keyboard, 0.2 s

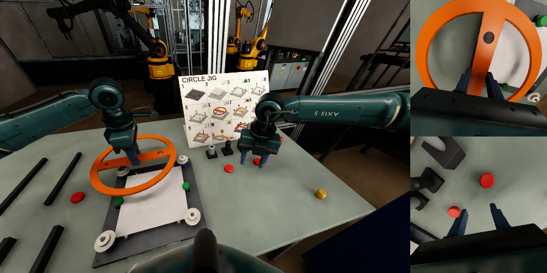R 162 363 319, 0 100 0, 97 0 -26, 51. L -222 323 306, 0 100 1, 31 1 -95, 34. Base. Head 0 38. Camera 1264, 0 61 79, 100 0 0

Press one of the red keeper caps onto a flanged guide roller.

R> d29 f6 w25 L> d28 f1 s37 q1 x32
